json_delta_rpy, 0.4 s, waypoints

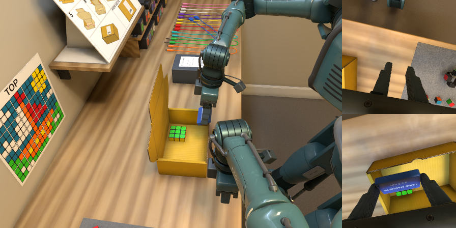R 414 -85 913, 12 1 -99, -3 100 0, 74. L 336 203 921, -1 0 -100, -1 100 0, 26. Base. Camera 359 587 1553, 18 -70 -69, -98 -18 -6

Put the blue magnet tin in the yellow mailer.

{"right": {"position": {"x": 26.0, "y": 96.9, "z": -9.1}, "rotation": {"roll": 0.2, "pitch": -8.7, "yaw": 1.7}, "grip": 0.62}, "left": {"position": {"x": -0.1, "y": -0.1, "z": 0.0}}, "base": {"forward": 0.0, "left": -0.2, "turn_left": 0.0}}
